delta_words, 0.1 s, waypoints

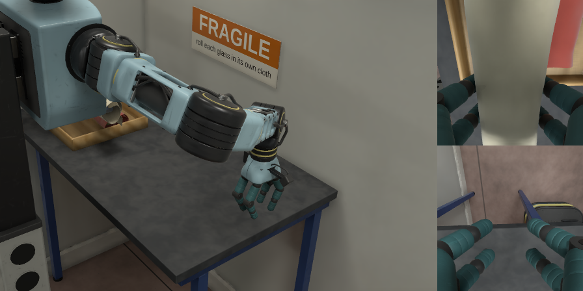R 125 744 1021, 0 100 0, -78 0 -62, 35, tips 18 -25 131, 19 25 131, -19 25 131, -19 -25 131. L -359 743 1569, 0 100 0, 78 0 63, 45, tips 18 29 131, 19 -33 131, -19 -32 131, -19 29 131. Base. Camera 896, 2 50 87, 100 -5 0

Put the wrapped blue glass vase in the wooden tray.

R right 1 open 1t500500500i500500500m500500500r500500500 L left 100 down 10 away 50 cw 2 close 15t500476491i500538485m500538485r500464484 B500500500
